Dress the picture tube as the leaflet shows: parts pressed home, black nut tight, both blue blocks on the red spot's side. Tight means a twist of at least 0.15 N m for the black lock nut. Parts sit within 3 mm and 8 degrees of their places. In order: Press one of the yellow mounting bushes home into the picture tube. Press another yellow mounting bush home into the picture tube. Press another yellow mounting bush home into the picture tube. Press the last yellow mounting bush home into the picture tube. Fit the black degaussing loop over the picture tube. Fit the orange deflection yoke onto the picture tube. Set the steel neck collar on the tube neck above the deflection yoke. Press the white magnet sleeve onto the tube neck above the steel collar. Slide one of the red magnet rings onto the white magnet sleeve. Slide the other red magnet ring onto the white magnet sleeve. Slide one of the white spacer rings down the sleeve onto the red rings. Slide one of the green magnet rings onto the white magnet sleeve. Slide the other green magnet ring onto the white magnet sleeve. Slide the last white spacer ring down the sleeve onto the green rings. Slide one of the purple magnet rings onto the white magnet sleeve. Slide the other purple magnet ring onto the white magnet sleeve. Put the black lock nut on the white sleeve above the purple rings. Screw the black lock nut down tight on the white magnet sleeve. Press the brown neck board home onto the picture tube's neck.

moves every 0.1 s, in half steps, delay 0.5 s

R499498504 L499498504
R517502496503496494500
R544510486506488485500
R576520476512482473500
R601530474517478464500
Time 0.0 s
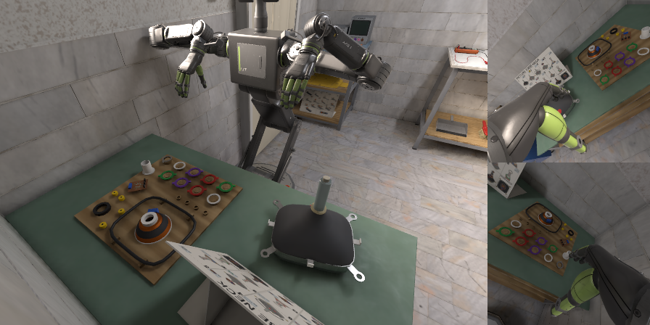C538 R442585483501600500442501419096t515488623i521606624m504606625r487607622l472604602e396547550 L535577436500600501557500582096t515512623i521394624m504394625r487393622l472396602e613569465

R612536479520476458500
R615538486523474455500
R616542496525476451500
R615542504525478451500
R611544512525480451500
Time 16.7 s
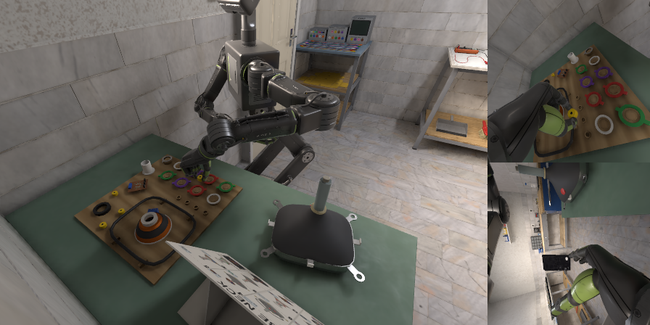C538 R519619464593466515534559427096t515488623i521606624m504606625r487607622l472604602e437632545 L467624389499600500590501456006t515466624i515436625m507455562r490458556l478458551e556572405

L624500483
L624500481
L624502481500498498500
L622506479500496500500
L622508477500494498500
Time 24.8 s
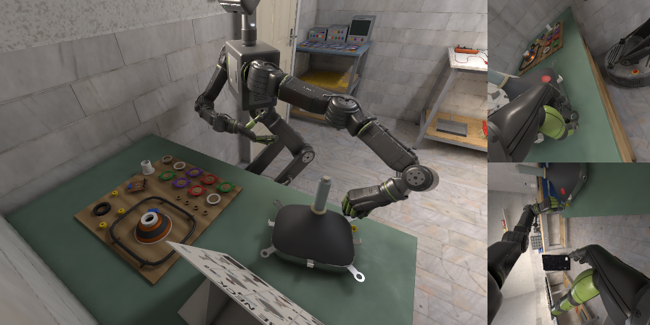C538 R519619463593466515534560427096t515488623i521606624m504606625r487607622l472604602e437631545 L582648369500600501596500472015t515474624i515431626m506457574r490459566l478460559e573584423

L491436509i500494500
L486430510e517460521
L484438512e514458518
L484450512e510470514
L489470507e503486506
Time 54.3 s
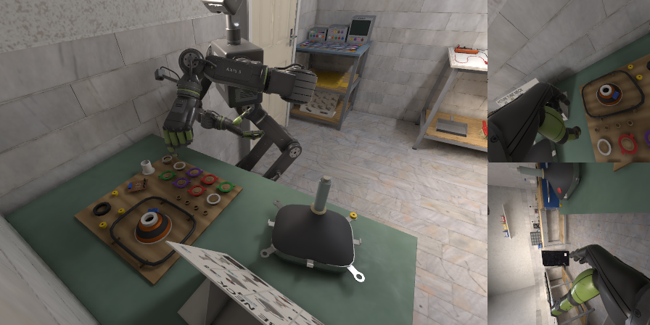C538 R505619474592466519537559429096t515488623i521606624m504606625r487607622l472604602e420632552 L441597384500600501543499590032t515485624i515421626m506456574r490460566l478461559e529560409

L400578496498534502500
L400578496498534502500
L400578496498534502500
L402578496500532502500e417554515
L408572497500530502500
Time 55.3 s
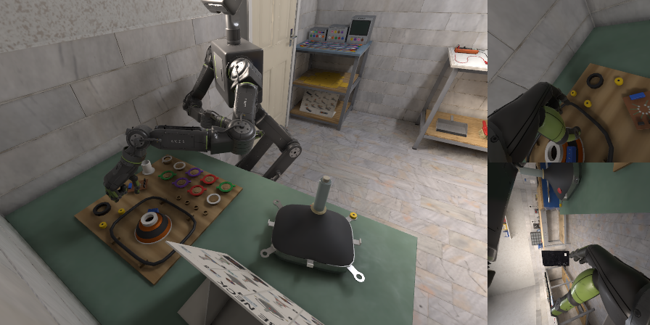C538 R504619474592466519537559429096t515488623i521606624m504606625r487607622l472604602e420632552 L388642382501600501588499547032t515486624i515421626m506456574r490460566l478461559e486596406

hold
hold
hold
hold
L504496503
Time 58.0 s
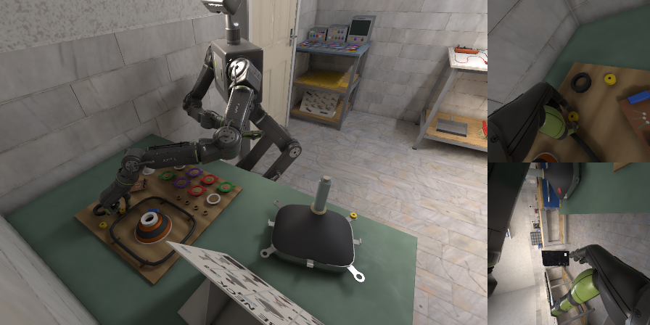C538 R505619474592466519537559429096t515488623i521606624m504606625r487607622l472604602e420632552 L383656382500600500591500542009t515473624i516442625m506456572r490460564l479460558e479603410

L608436495t501492498i502509497m500500497r500500497l500500498
L618450494502498500500t501490498i502511497m500500497l500499498
L622462493t501488497i501512496m500500497r500499498l500499498
L622472493502498498500t501487497i501513496m500500497l500499498
L622480495502496498500t501485496i502514495r499499498e600368520
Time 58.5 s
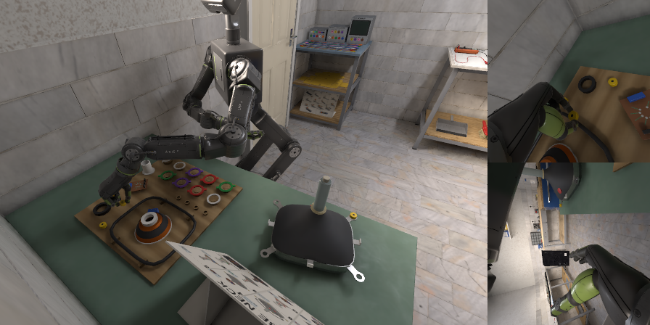C538 R504619474592466519537559429096t515488623i521606624m504606625r487607622l472604602e420632551 L392641381500600499591500542008t515472624i516441626m506456568r490460560l479460555e489596405

L626488498502496498500m500499498e588362537
L628494498502494500500t502485496r499499499e570380546
L626502498502492500500r500498499
L625508499500490500500t502488497i502512496
L623514503500486498500t502489497i502511496
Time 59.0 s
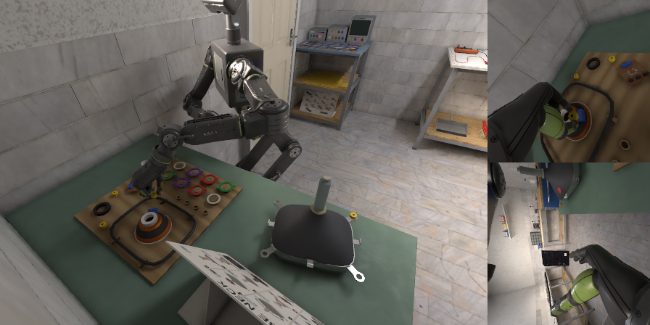C538 R505619474592466519537559429096t515488623i521606624m504606625r487607622l472604602e420632552 L425632379500600499590501544008t515472624i516442626m506456564r490459557l478459552e520569405

L620516509502484498500t501493499i501507498
L620520511502482500500m500501501r500500501
L619522515500476500500l500500501
L615522516500472498500i501507498m500501502r500501501
L600518518502474498500e481450522
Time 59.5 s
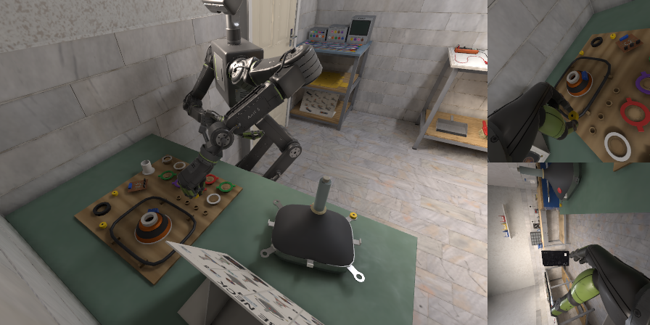C538 R505619474592466519537559429096t515488623i521606624m504606625r487607622l472604602e420632552 L463633378499600500585501553009t515472624i516442626m506455563r490457556l478458551e537542419

L586514518502474498500e470458510
L582510518500474498500e479470509
L594508519500468498500e494478515
L602504522500462500500e503484519
L586500520500466500500e506488517
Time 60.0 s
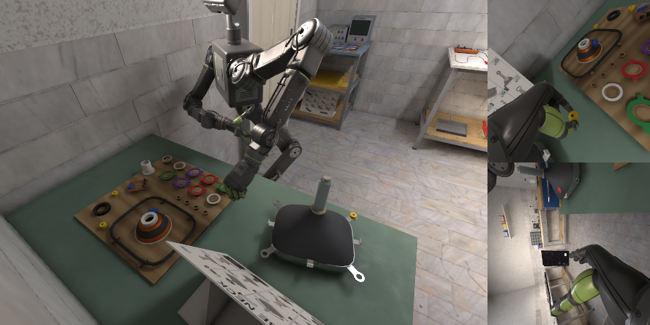C538 R505619474592466519537559429096t515488623i521606624m504606625r487607622l472604602e420632552 L495638381499600500571501571009t515472625i516441626m506456565r490458557l478458552e541530431

L559498514500476498500e505492511
L525498506500488498500t500492498i501508497e501498504
L506498503
L498498502
Lt501493498i501507498
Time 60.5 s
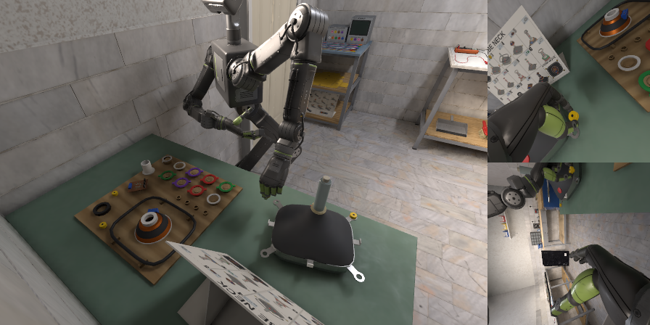C538 R505619474592466519537559429096t515488623i521606624m504606625r487607622l472604602e420632551 L519639386499600499546501589009t515472625i516441626m506456565r490458557l478458552e539523435

hold
Lr500500501
L494500501
hold
hold
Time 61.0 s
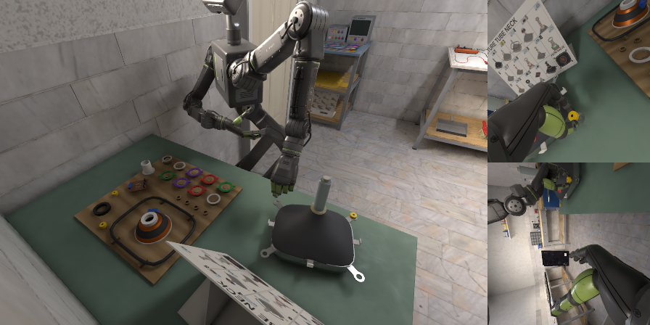C538 R505619474592466519537559429096t515488623i521606624m504606625r487607622l472604602e420632551 L522639386500600499543501590009t515472624i516441626m506456565r490458557l478458552e539522436

hold
L501512494
L503526490
L501532492
L499530496500498500500
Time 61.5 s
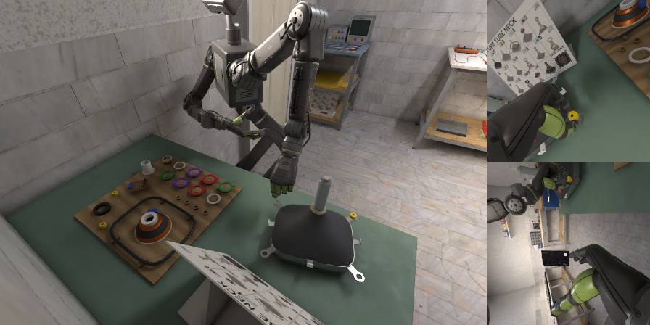C538 R505619474592466519537559429096t515488623i521606624m504606625r487607622l472604602e420632551 L521640386500600500544501590009t515472624i516441626m506456565r490458558l478458552e539522436

L498524502
L499516504
L498508502
Lt500491498i501508498r500500499
Lt501490498i502510497m500499499
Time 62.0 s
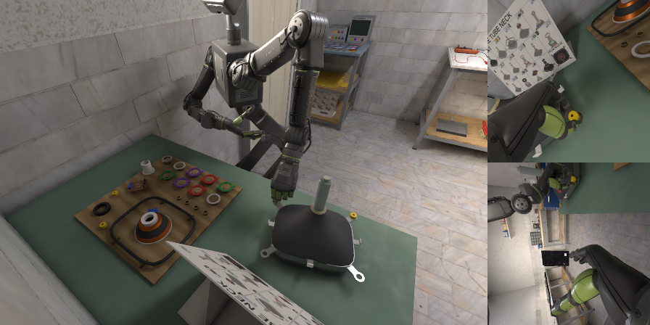C538 R505619474592466519537560429096t515488623i521606624m504606625r487607622l472604602e420632551 L522646384500600500543500590009t515472624i516441626m506456565r490458558l478458552e538528430

Lt501489497i502511496r500499498l501500499
Lt502487497i502513496m500499498
Lt502486496i502514495l500500499
L497502506t502486496i502515495
L497500506
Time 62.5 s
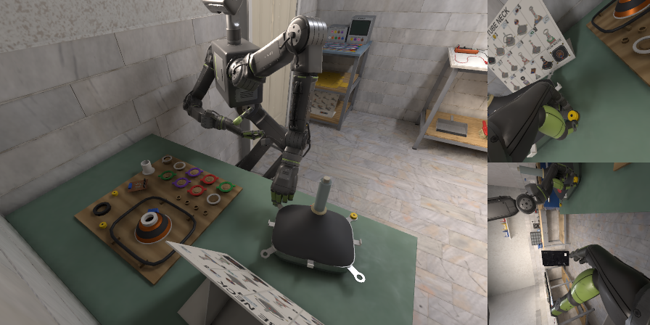C538 R505619474592466519537559429096t515488623i521606624m504606625r487607622l472604602e420632551 L522648384500600499543501590008t515472624i516441626m506455564r490458557l478458552e537529428

L495498505
Lt503487497
hold
hold
L495504505
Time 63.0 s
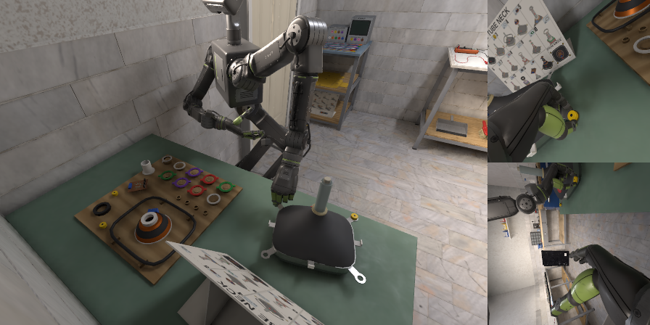C538 R505619474592466519537559429096t515488623i521606624m504606625r487607622l472604602e420632551 L522648384500600499543501590008t514471624i516441626m506455563r490457556l478458551e537529428

L495508505
L495508505
hold
hold
hold
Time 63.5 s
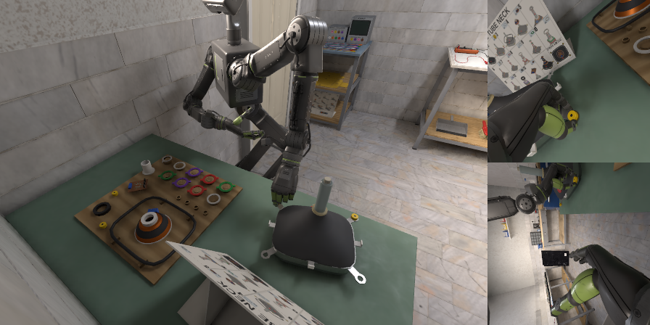C538 R505619474592466519537559429096t515488623i521606624m504606625r487607622l472604602e420632552 L522648384500600499543501590008t514471624i516441626m506455563r490457556l478458551e537529428

hold
L490502513
L488500516
L488500516
Lt507489497
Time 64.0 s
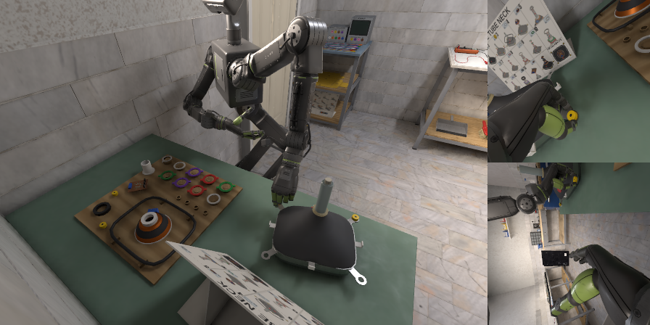C538 R505619474592466519537559429096t515488623i521606624m504606625r487607622l472604602e420632551 L523648383500600499543501590008t513470624i515440626m506455563r490457556l478458551e537529428

hold
hold
L490506511
L490510511
hold
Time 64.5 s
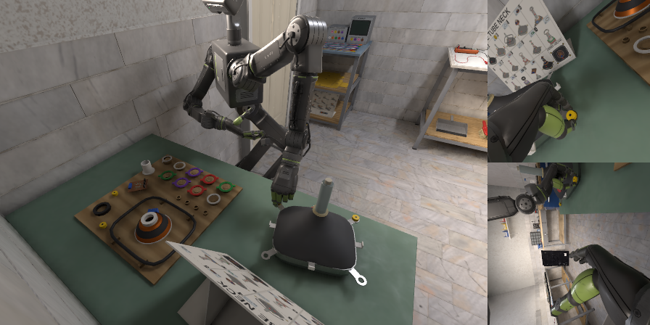C538 R505619474592466519537560429096t515488623i521606624m504606625r487607622l472604602e420632552 L522648384500600499543501590007t512469623i515439626m506455563r490457556l478458551e537528428

L492508511
hold
hold
L490492511
L490478513
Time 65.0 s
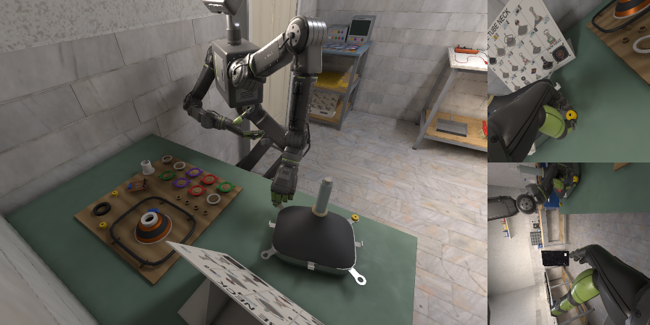C538 R505619474592466519537559429096t515488623i521606624m504606625r487607622l472604602e420632552 L522648384500600498543502590007t513469623i515439626m506455563r490457556l478458551e536529428

L490468511
L495466507
L498478502
hold
Lt499488497i503516494
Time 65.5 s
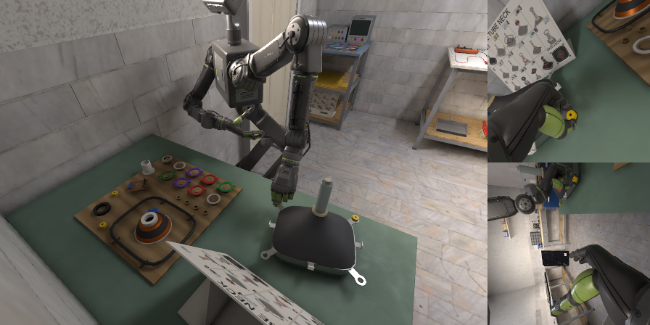C538 R505619474592466519537560429096t515488623i521606624m504606625r487607622l472604602e420632552 L521646385500600500543501590008t517470624i515440626m506455563r490457556l478458551e537527429

hold
Lt498487496
L502496498499500508500
L507498495499500518500e553528524
L511502491499500522500e537528507
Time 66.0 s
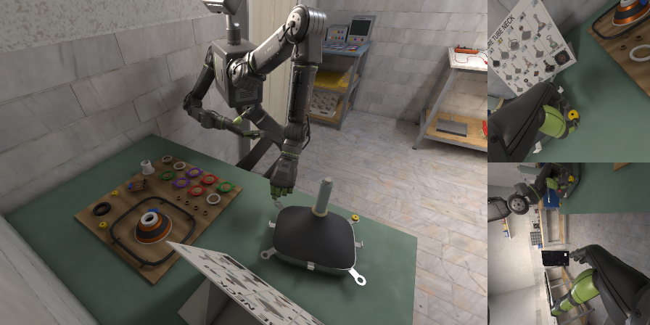C538 R505619474592466519537560429096t515488623i521606624m504606625r487607622l472604602e420632551 L521642385500600500543500590008t519471624i516441626m506455563r490457556l478458551e537524433

L509508493499500522500e516526490
L503520496500500516500e511532481
L498532500
L498530500500500502500
L498520502
